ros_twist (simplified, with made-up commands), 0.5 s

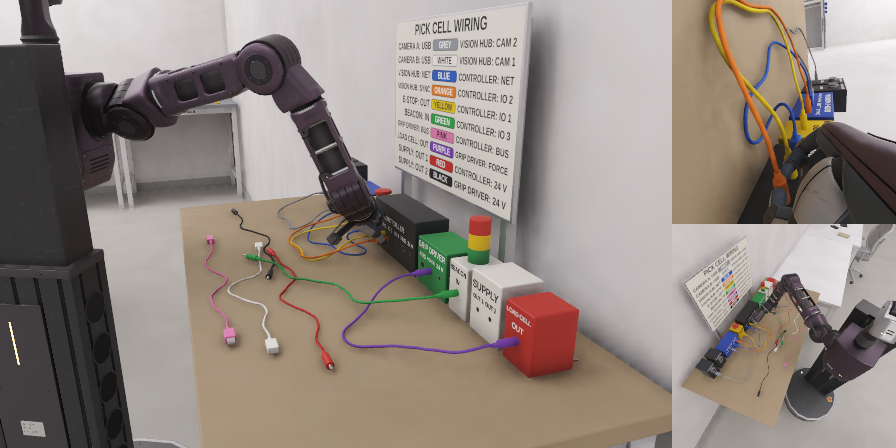R 149 -631 37, 35 -56 -75, 89 45 7, 3, tips 15 26 91, 16 46 91, 6 38 53, -9 36 47, -18 35 43. Base. Camera -940 -706 417, 94 15 -30, 15 -99 -2

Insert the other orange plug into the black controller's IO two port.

twist: {linear: {x: 0.000, y: -0.003, z: 0.001}, angular: {x: 0.00, y: 0.00, z: 0.00}}
gripper: {position: 0.000}
thumb: {thumb_x: 0.001, thumb_y: 0.003, thumb_z: -0.001}
index: {index_x: 0.001, index_y: -0.003, index_z: -0.002}
middle: {middle_x: 0.000, middle_y: 0.000, middle_z: 0.000}
ring: {ring_x: 0.000, ring_y: 0.000, ring_z: 0.000}
little: {little_x: 0.000, little_y: 0.000, little_z: 0.000}
cmd_vel: {linear: {x: 0.000, y: 0.000}, angular: {z: 0.000}}
